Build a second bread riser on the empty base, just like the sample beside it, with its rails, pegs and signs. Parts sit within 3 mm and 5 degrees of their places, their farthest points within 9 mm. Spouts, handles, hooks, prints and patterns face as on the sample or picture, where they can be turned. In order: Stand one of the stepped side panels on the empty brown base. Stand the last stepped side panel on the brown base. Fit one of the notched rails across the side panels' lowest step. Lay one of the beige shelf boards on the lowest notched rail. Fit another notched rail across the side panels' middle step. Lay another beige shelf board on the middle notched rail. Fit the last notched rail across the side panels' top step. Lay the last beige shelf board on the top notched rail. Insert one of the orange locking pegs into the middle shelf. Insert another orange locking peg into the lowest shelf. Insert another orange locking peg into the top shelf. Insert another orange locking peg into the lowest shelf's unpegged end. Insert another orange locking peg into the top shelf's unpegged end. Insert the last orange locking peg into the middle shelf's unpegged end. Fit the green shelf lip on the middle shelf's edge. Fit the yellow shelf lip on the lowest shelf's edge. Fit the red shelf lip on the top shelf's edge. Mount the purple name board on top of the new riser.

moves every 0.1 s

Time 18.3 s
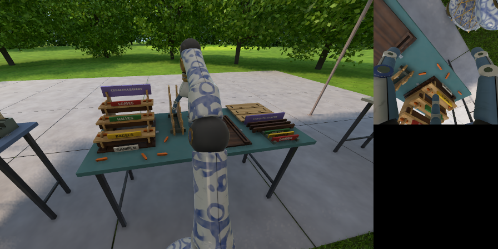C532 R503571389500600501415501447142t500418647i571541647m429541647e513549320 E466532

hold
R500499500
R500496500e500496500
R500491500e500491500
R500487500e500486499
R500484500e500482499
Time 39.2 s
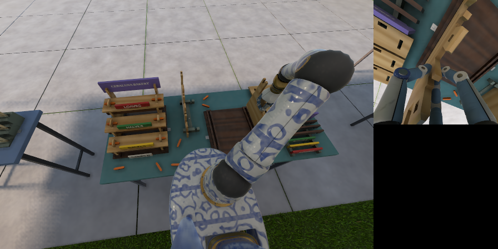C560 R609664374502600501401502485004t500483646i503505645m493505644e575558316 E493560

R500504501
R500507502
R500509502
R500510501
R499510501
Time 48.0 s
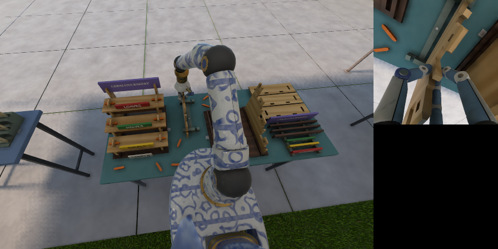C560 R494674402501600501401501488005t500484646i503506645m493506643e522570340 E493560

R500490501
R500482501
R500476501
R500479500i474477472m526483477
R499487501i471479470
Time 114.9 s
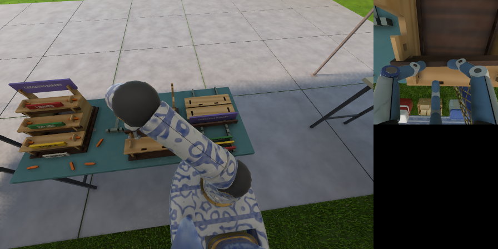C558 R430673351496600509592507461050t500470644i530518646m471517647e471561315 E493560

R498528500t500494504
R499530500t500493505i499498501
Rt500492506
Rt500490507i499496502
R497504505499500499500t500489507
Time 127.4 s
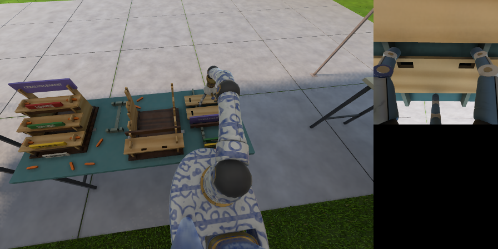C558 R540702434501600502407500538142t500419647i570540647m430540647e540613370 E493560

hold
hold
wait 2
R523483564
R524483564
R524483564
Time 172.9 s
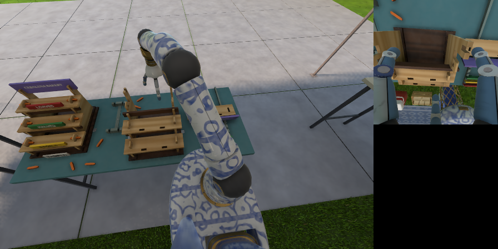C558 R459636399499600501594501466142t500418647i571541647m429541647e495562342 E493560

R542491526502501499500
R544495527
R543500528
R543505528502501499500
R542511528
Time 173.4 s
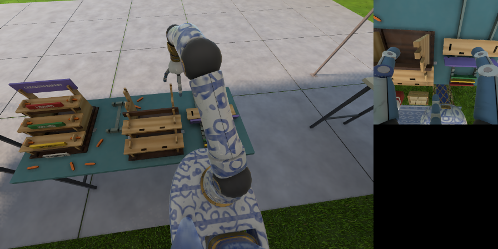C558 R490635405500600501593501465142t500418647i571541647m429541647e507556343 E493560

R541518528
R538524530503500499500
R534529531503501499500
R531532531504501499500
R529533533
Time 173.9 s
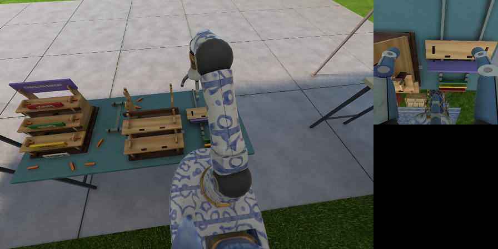C558 R513650410500600501593501462142t500418647i571541647m429541647e515560349 E493560

R530534535
R531533537505500499500
R530531539506500499500
R530530540507500499500
R528527542
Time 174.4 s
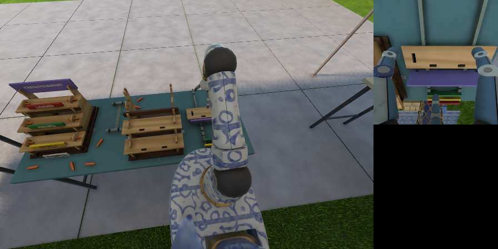C558 R530670413500600500592500461142t500418647i571541647m429541647e523572359 E493560

R525522542
R519514541508499499500
R513505541
R506496540
hold
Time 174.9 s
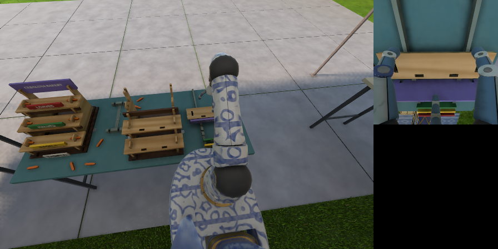C558 R541685416501600501592499461142t500418647i571541647m429541647e528581364 E493560

R500488537
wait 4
R499487537
hold
hold
R499489536
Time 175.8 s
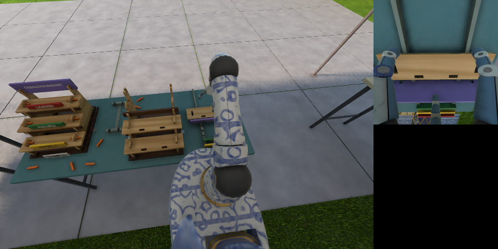C558 R541685417501600501592499460142t500418647i571541647m429541647e528581364 E493560

R500495536
R501503535507498500500
R501510535e510466484
R501513534e510468485
R500511536508499500500e506467486
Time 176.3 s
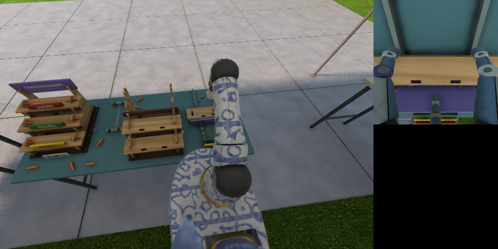C558 R542694415501600501592499461142t500418647i571541647m429541647e530586366 E493560

R500507537
R500501540
R501496541
R500494542
R500493542
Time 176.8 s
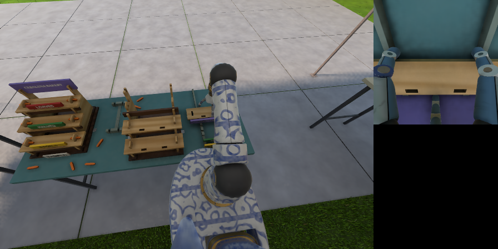C558 R542702414501600501592499461142t500418647i571541647m429541647e530591368 E493560

R500489543
hold
hold
Rt500503500i499499499m501500499
Rt500502499m503499500
Rt500503499i498499499
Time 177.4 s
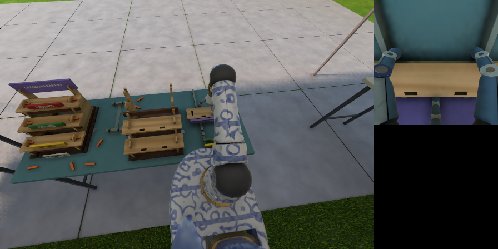C558 R542703415501600501592499461142t500421646i570540646m430541646e530592368 E493560

Rt500505500i496498500m504498500
Rt500506501i494497501m504497500
Rm504497500
Ri497498500m506495501
Rt500501500m509494501
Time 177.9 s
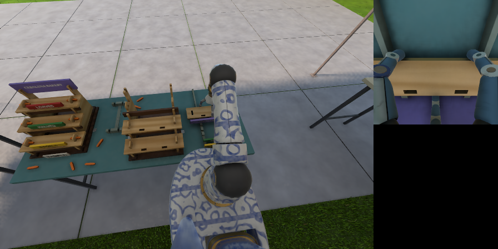C558 R542703415501600501592499461131t500427647i563537647m436537646e530592368 E493560

Rm511493502
Rm513493502
Rt500502500m515492502
Rt500503500i497502501m517491502
Rt500505500i495504501m517490502
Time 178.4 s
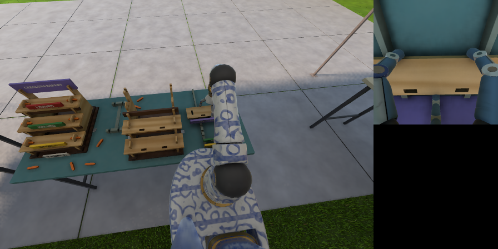C558 R542703415501600501592499461129t500426646i566535646m440535647e530592368 E493560

R500480541t500506500i492506501m517490502
R500474541t500507501i490507501
R498465541
R497456540507499500500
R494445536506499500500
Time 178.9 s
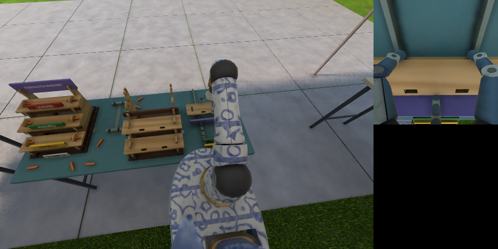C558 R541695415501600502592500461128t500428646i564538646m439536647e529586366 E493560

R492439530505499500500
R490438521
R489439512504500500500
R487442504502500499500
R483444498
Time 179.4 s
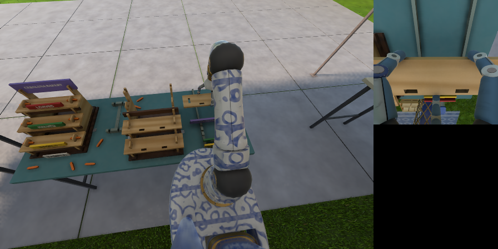C558 R536667411501600502592500461128t500429646i563538646m439536647e525566356 E493560

R478450494501500500500
R472455490500500500500
R465464489499500499500
R458472488
R452479489499500499500
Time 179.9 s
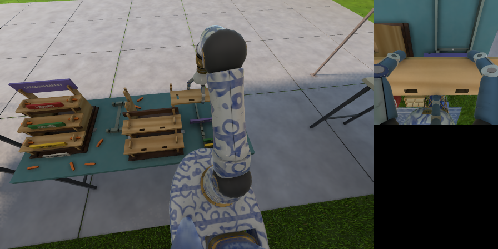C558 R516645397500600502592500460128t500429646i563539646m439536647e518551340 E493560

R448485491
R446489494
R445491497e498470451
R443492499
R441494502
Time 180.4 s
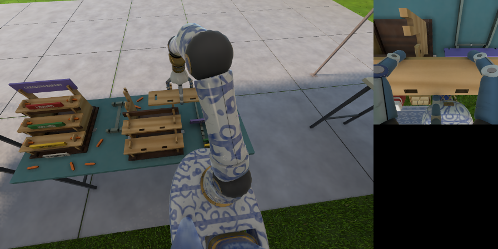C558 R490639391501600501592500460128t500429646i563539646m439536647e509548334 E493560

R439495504
R439495507500500501500
R438496510501500501500
R436498513502500501500
R436502518
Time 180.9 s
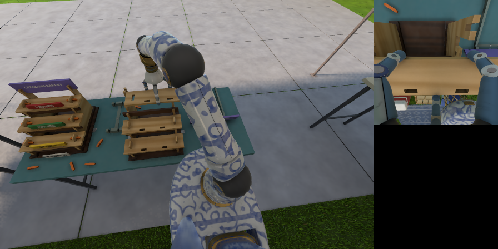C558 R460637390501600500592499460128t500429646i563539646m439536647e496556336 E493560

R439506523503500502500
R449512525504500503500
R462513524
R473509522505499503500
R480503520
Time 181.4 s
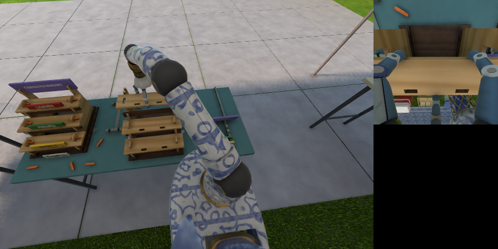C558 R444647393500600500592500460128t500429646i563539646m439536647e486569342 E493560

R483497519
hold
hold
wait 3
R485489516
hold
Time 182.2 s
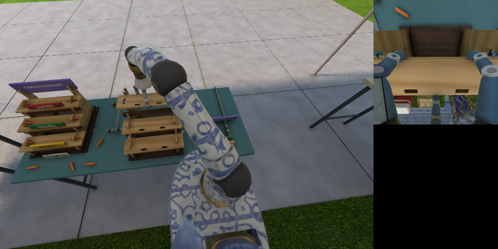C558 R443649393500600501592501460128t500429646i563539646m439536647e486570342 E493560

R485489516
hold
hold
R483491518503499502500
R482494519503499501500
R482495520503499501500
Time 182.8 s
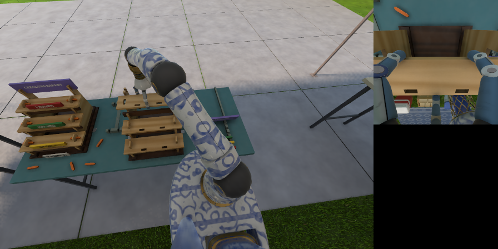C558 R443650393501600500592500461128t500429646i563539646m439536647e485571342 E493560

R483496519
R483496519
R482496519
R482498519
R483501519
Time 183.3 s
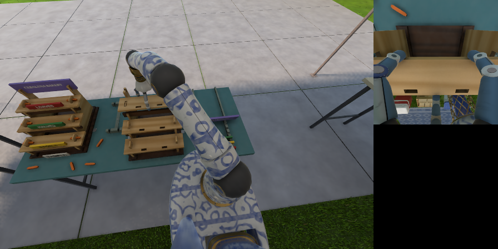C558 R443655394501600500592499461128t500429646i564538646m439536647e484573343 E493560

R482502519505499503500
R482502519
R481500520
R482497520
R482493520
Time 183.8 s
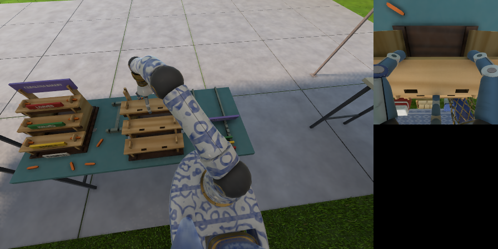C558 R443662394501600500592499461128t500429646i563539646m439536647e484576344 E493560

hold
hold
Rt500499500i500499500m509495502
R482486520t500501500i500500501m501500500
R482482520t500499500i501501500m499501500
R482477519t500499500i501502500m499501500
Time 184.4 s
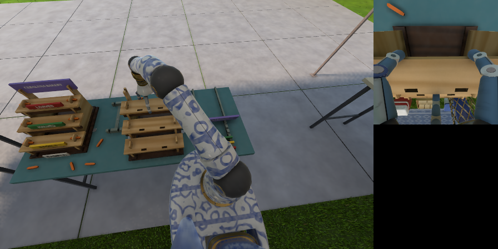C558 R443660394501600500592499461132t500427646i565538647m437538646e484575344 E493560

R482475518t500498500i502502499m499501500
R483476518t500497500i502502500m498501500
R483481519t500492500i505503500m492504500
Rm493503500
Ri503500500
R482488519
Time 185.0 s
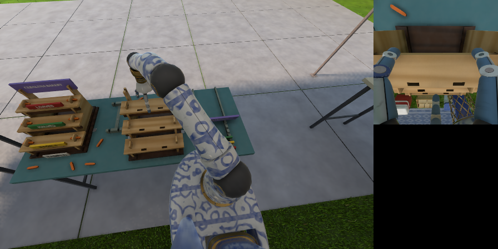C558 R443656394501600500592500461142t500418646i571541646m429541646e484573343 E493560

R482487519t500505501i497497500m503498500
R482483516504499502500t500513500i492495500m508495500
R482479512504497502500t500514500i489494500m511493500
R480474499503494502500t500510500i490494500m510494500
R478471485502490502500t500506500i490494500m510494500
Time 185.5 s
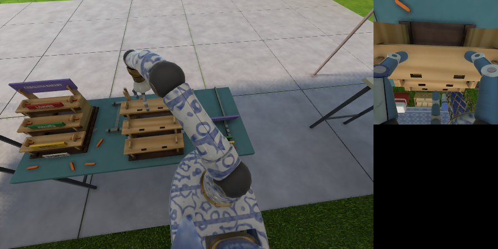C558 R441651389501600500594500467118t500433646i558534647m442534647e484570341 E493560

R478476471502486501500t500504500i490494500m510494500
R479483462501484500500t500504500i490494500m510494500
R482491460499485499500t500505500i490494500m510494500
R485497464498488499500t500507500i490494500m511494500
R488499475498493499500t500509500i490494500m511494500
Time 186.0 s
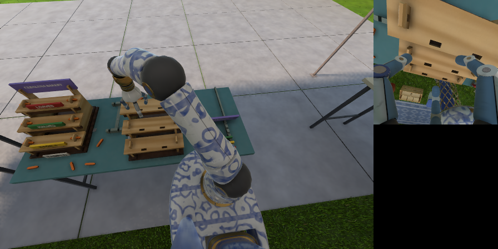C558 R434646368500600500600500491088t500442647i543525647m458525647e485558329 E493560

R490499486499496499500t500509500i490494500m510494500
R493500495t500509500i490494500m510494500
Rt500508500i489494500m510494500
Rt500510500i490495500m509495500
R495500503t500512500i495498500m504497500
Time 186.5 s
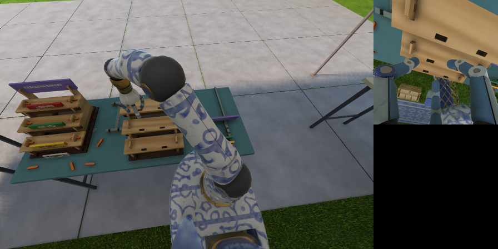C558 R433645365501600500600499494056t500457647i528516647m472516647e485556327 E493560

Rt500512500i497498500m503498500
Rt500505500
Rt500506498i489493496m511494496 B500503500
Rt500502500i499500500m501500500 B500506500
Rt500502500i498499500m502499500 B499509500
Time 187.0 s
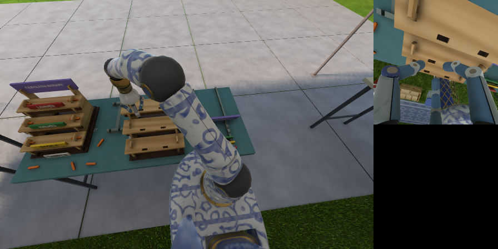C558 R433645365501600500600499494040t500468646i522513645m477513645e485557327 E493560

Rt500510498i491495497m509495497 B498512500
R496500502t500502501i503502501m497502501 B498516500
Rt500500501 B498519500
B498522500
B497524500
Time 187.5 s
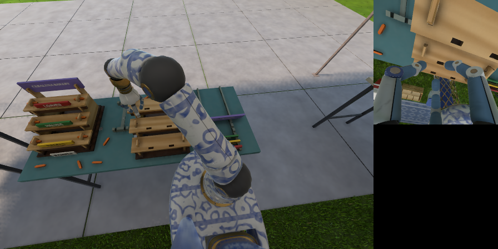C558 R433645365501600500600499494042t500471647i525515647m475515647e486557327 E493560

B497527500
B497529500
B497532500
B496534500
B496536500
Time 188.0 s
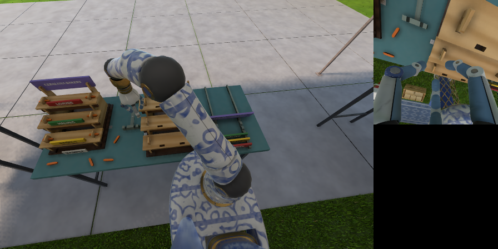C558 R433645365501600500600499494043t500471647i526515647m474515647e485557327 E493560

B495538500
B495539500
B495541500
B496542500
B496543500
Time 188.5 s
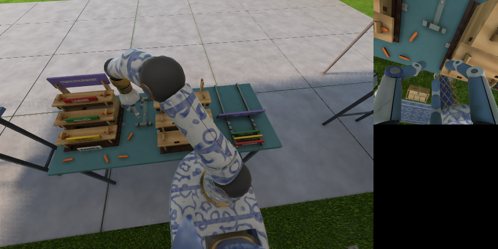C558 R433645365501600500600499494043t500471647i526515647m474515647e485557327 E493560

B495543500
B495544500
B495544500
B495544500
B495544500
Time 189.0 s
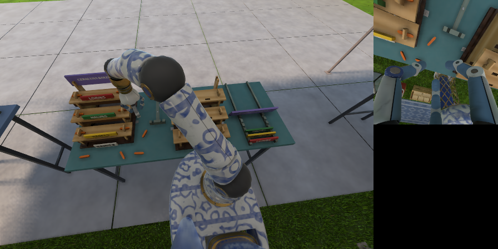C558 R433645365501600500600499494043t500471647i526515647m474515647e485557327 E493560

B495544500
B495543500
B495542500
B496540500
B496539500
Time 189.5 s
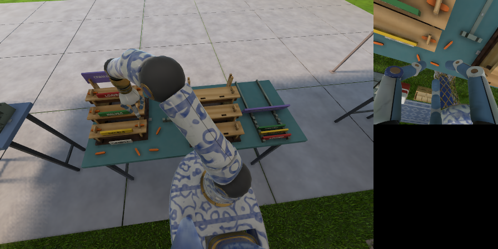C558 R433645365501600500600499494043t500471647i526515647m474515647e487557328 E493560

B496538500
B496535500
B496533500
B496531500
B497529500
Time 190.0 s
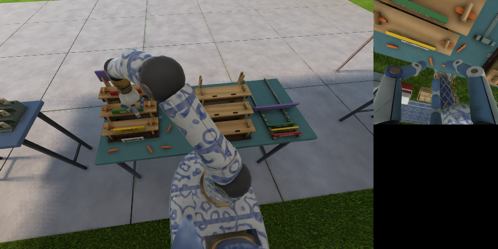C558 R433645365501600500600499494043t500471647i526515647m474515647e486557328 E493560

B497526500
B497523500
B498521500
B498518500
B498514500
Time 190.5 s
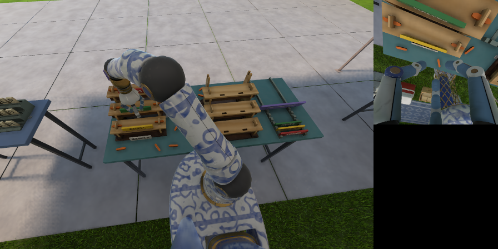C558 R433645365501600500600499494043t500471647i526515647m474515647e486557327 E493560

B499511500
B499508500
B499505500
hold
hold
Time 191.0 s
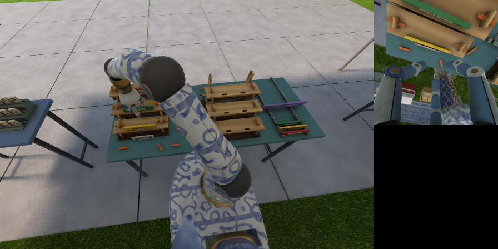C558 R433645365501600500600499494043t500471647i526515647m474515647e485557327 E493560

hold
hold
R495500504500500500500
R493504502500499500500
R489510497500498500500
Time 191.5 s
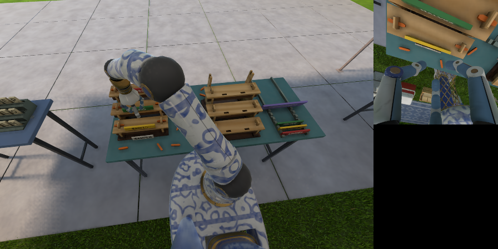C558 R432647365500600500600500495043t500471647i526515647m474515647e484557327 E493560

R483519490500495500500
R477527485500491500500
R472534482500487500500
R469538480501484500500
R468540479501482500500
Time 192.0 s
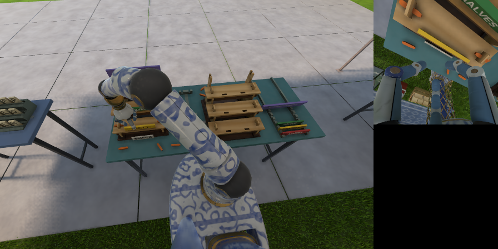C558 R422661356500600500599500513043t500470647i526515647m474515647e477564327 E493560

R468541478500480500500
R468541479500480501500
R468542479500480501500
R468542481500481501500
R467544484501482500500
